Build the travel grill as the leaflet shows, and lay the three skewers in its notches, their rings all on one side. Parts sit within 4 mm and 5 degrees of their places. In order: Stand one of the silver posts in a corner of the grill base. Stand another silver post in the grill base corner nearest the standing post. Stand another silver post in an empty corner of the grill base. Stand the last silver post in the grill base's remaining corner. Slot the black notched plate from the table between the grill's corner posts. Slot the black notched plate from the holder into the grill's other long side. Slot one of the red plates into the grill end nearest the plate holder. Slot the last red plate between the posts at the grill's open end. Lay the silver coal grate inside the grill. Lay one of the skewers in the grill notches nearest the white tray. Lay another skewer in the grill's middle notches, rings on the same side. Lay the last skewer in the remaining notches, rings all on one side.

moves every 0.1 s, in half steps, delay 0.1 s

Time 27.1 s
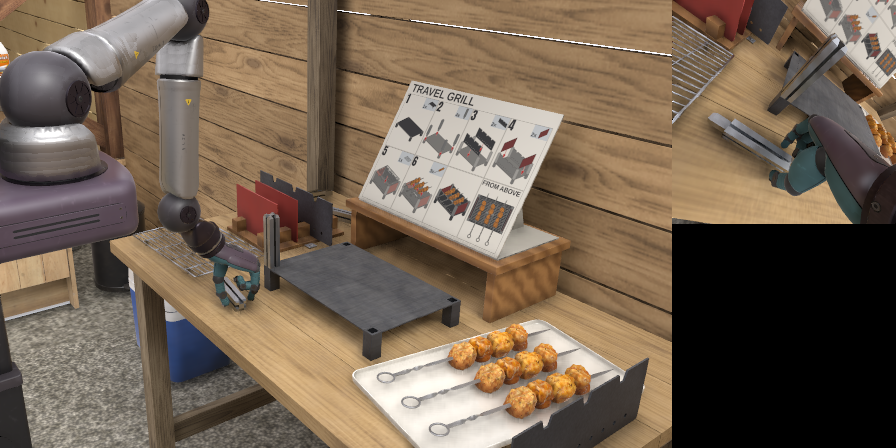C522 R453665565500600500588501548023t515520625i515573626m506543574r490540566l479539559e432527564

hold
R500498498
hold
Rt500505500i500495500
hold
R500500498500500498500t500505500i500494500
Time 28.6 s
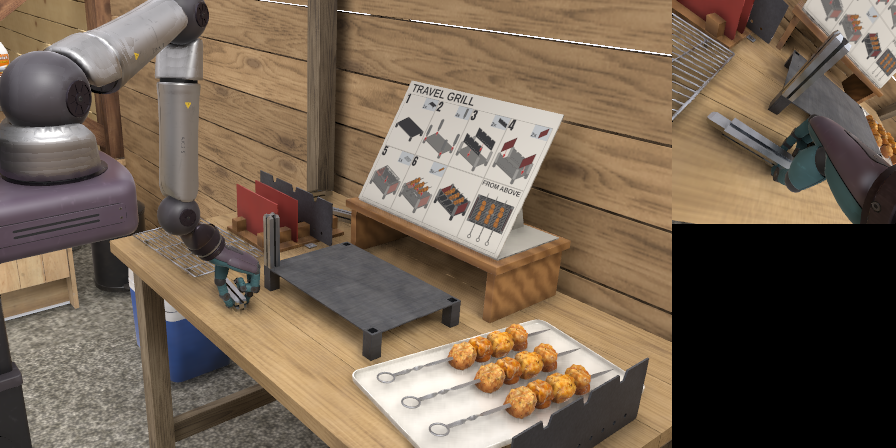C522 R453666565500600500588500548010t515527624i516561625m506544573r490540565l479539558e431528565

Ri502487496m500500497r500500497l501501497
R500500498t502515496m500500497r500500497
R500498498m500500497r500500497l500500498
R500492498
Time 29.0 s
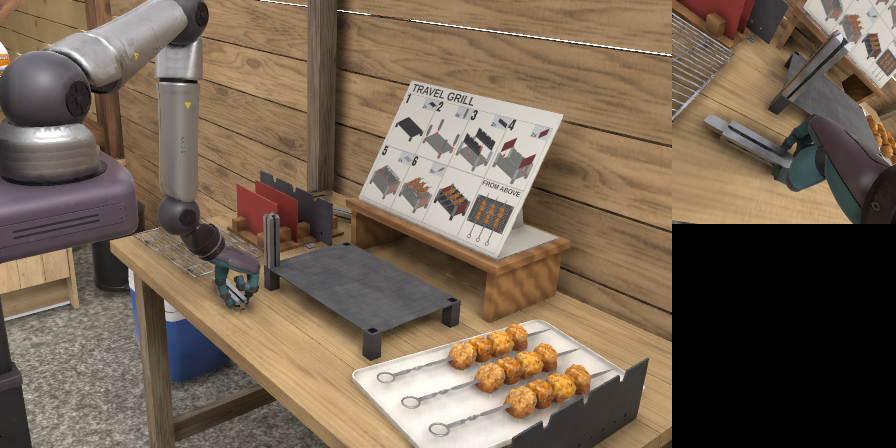C522 R453666565500600500588500548009t514528624i516561625m506544569r490540561l479540555e431528565

R498482500496500497500m500500497r500501497l500500498
R495462503491500495500
R493444509487498492500
R487426518483500492500t503515496m500500497r499501498l500501499
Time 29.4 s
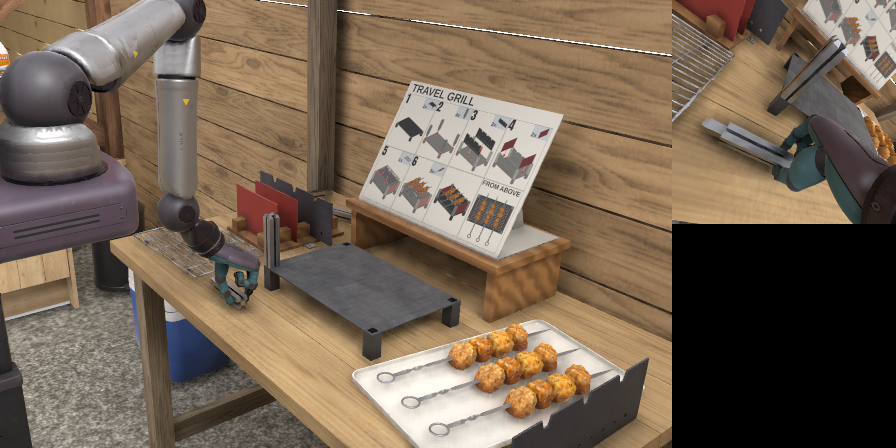C522 R453663566502600498588500548009t514528624i516561626m506544566r490541558l479540553e429525565

R485418524481500489500
R480418532481500489500
R477426535483500492500t503515496i501486495m500501499r500502499l500501499
R477438537487500492500
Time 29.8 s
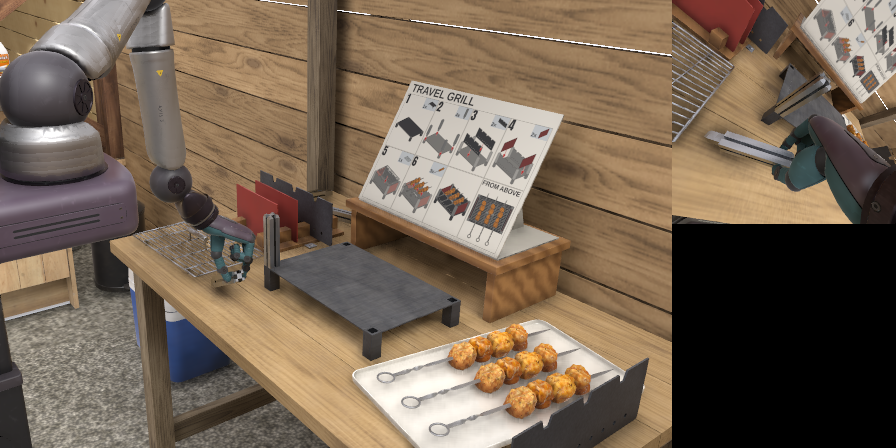C522 R451651569507599488588500548009t515529624i516562626m507544563r490542556l478541552e414513564

R477450535491500495500
R480462530493500495500
R482470526494500497500
R485476522e469486490
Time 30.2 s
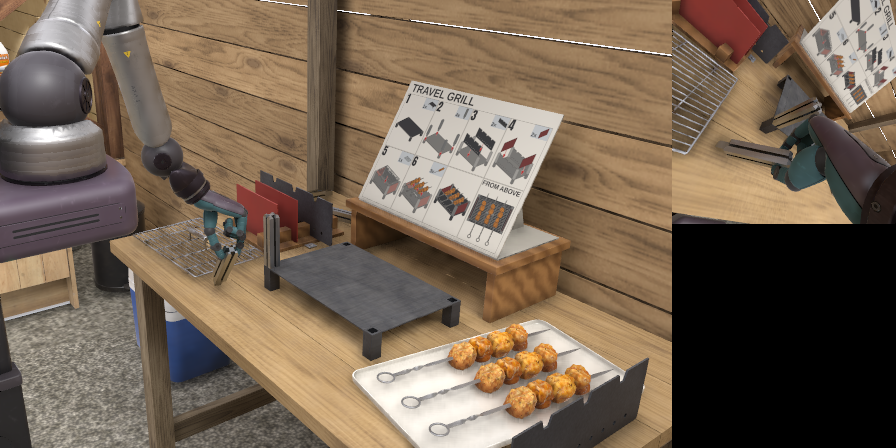C522 R447642576511597481587500549010t516528624i515561625m507545562r490543556l478542551e398505561

R487480520
R487482518498500500500
R490484515
R492484511
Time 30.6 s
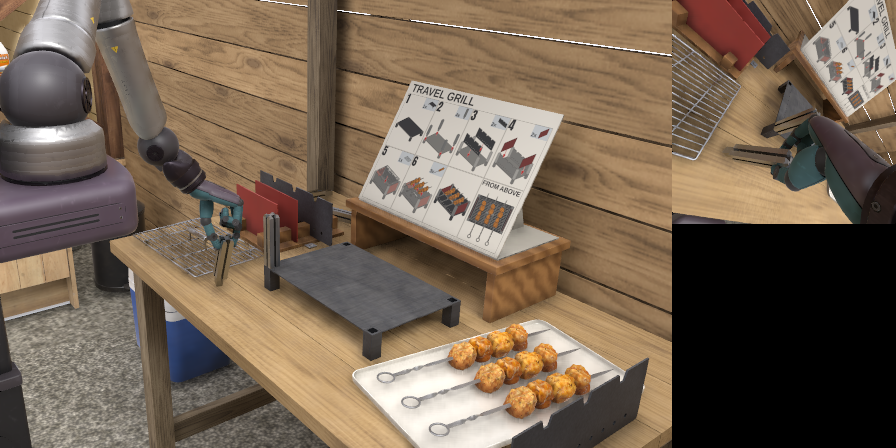C522 R445640579511597479587500549010t516528624i515561625m507545562r490543556l478542551e395504560

R495484507
R495486503
R498488500
R498490498
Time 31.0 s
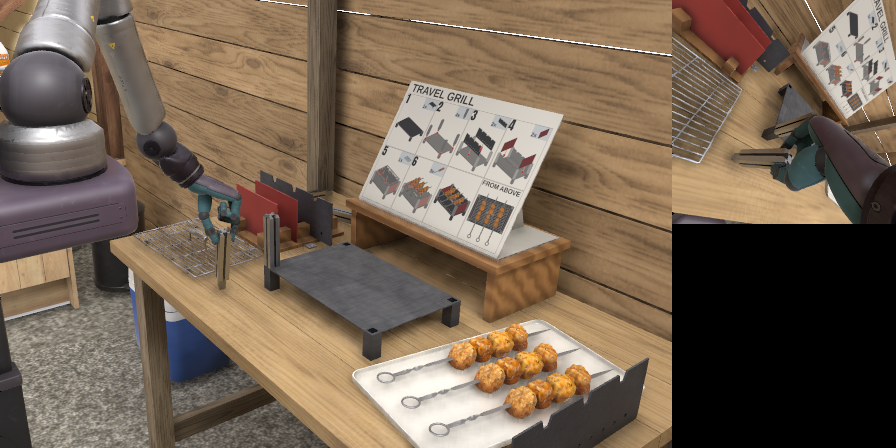C522 R444638581512597478587500549010t517528625i515561625m507545562r490543556l478542551e396502559

hold
hold
Rt499515496
hold
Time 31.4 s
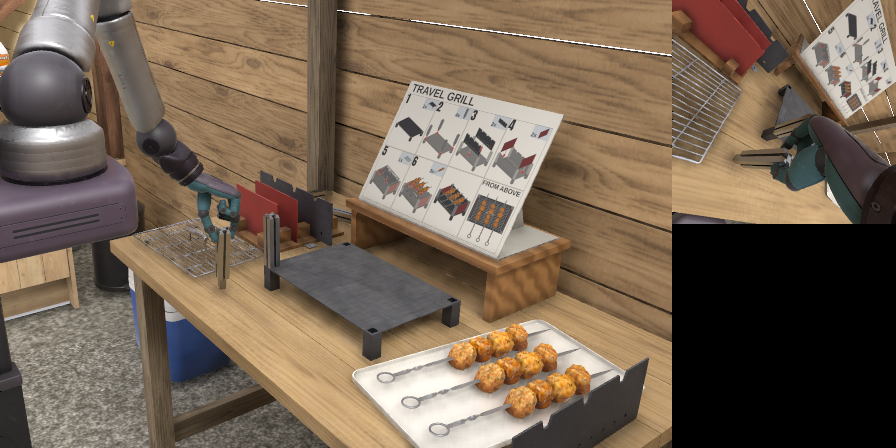C522 R444637581512597479587500549010t517528625i515561625m507545562r490543556l478542551e396501559

hold
R500488498
R500478498500502498500
R502458498
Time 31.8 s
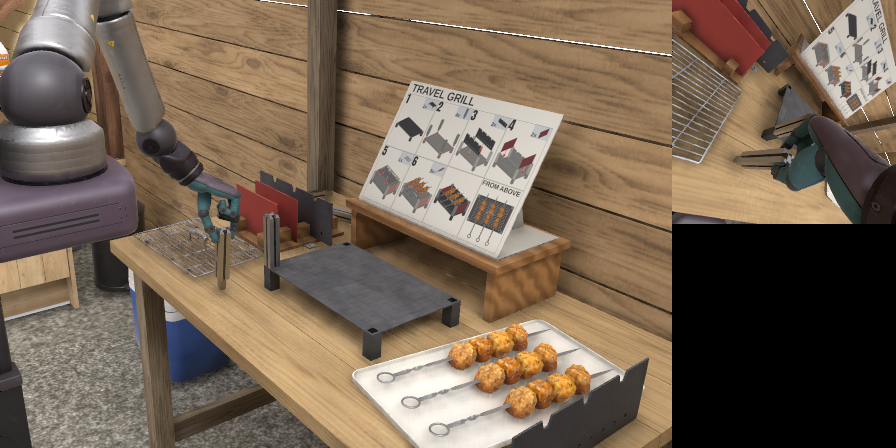C522 R444636581512597479587500549010t516528625i515561625m507545562r490543556l478542551e396500558

R504438499
R506414499498500498500
R508394499496498497500
R512378500e525412419
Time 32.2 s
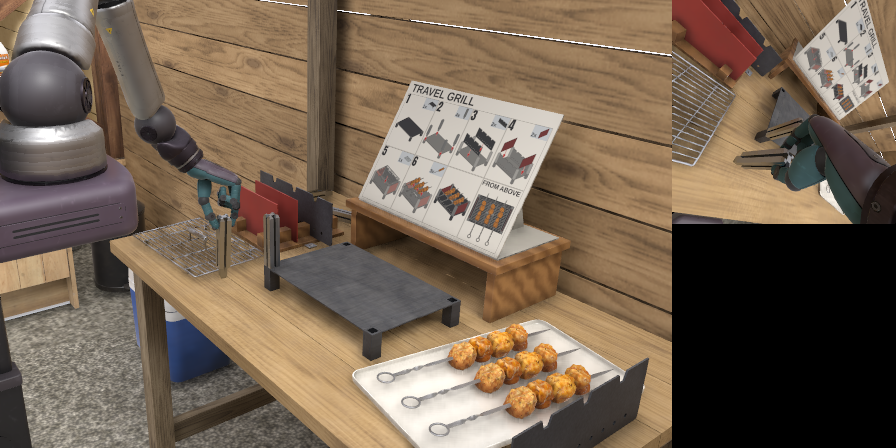C522 R445626581513597478588499548010t516528625i515561625m507545562r490543556l478542551e399490551

R516370502494496497500e528412411
R520366505494496497500e529420407
R523366507492496497500
R531368510493496495500
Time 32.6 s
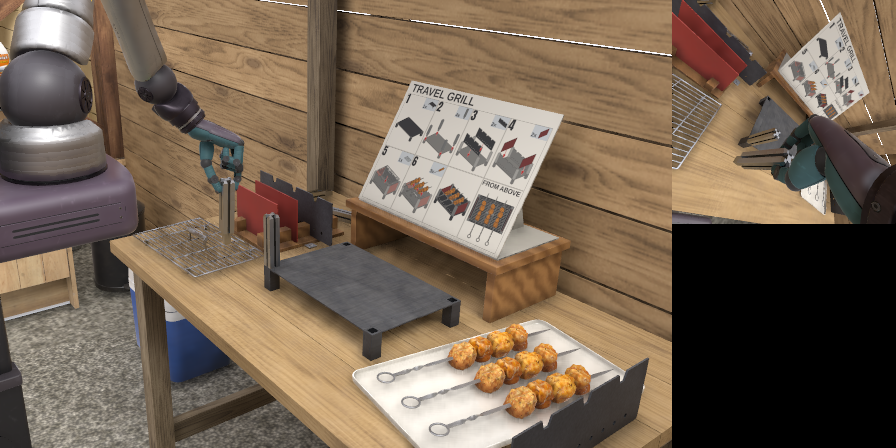C522 R448605582515596476587499550010t516528625i515561625m507545562r490543556l478542551e404476536

R540372518493494495500
R555388528491494495500
R570408538489492494500
R586440550489492492500
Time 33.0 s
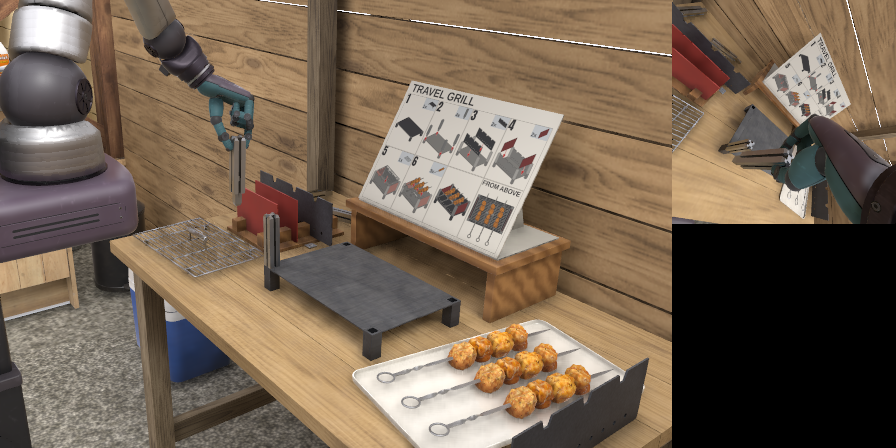C522 R455586586518594472585499552010t515528625i515561625m507545562r490543556l478542551e409470526

R597472558489492492500e533528541
R603506562491492493500e536544563
R603532562491494493500
R601550562493494493500
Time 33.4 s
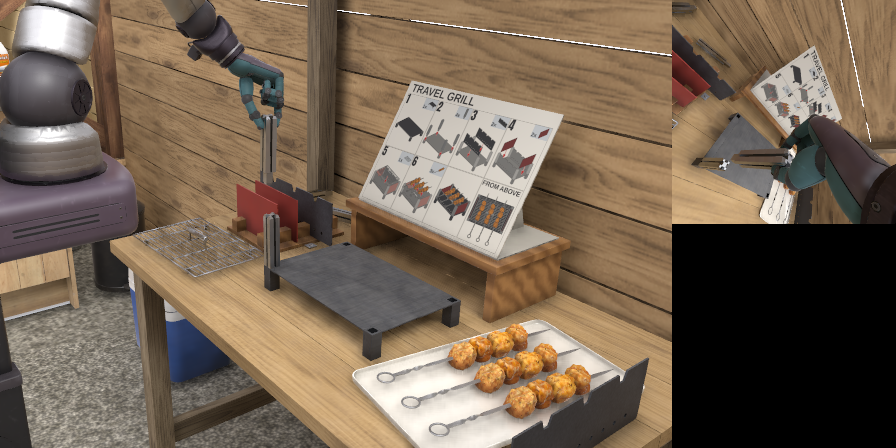C522 R469581594523592467583500556010t515528625i515561625m507545562r490543556l478542551e413474531

R597562560493494495500
R595568561495494495500
R593572559495494495500e553592574
R589574558497496495500
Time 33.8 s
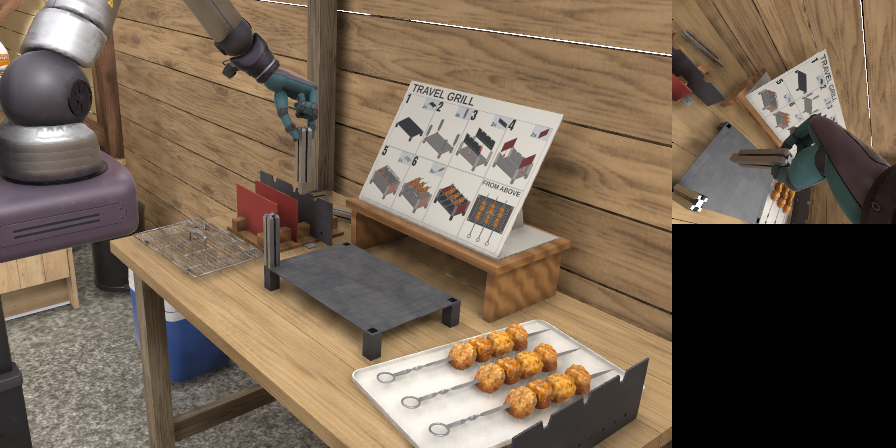C522 R488592606527589463581500558010t516528625i515561625m507545562r490543556l478542551e424489546

R585574556497496495500
R576572549497496495500
R565570541
R546568531499496496500
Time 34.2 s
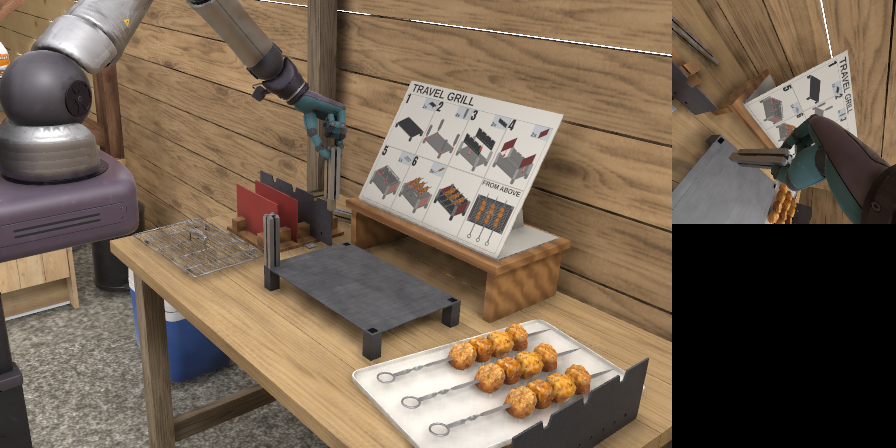C522 R502605615529587461580501560010t516528625i515561625m507545562r490543556l478542551e433505555

R530566520
R515558510
R506548503e506546519
R502534498e500534516
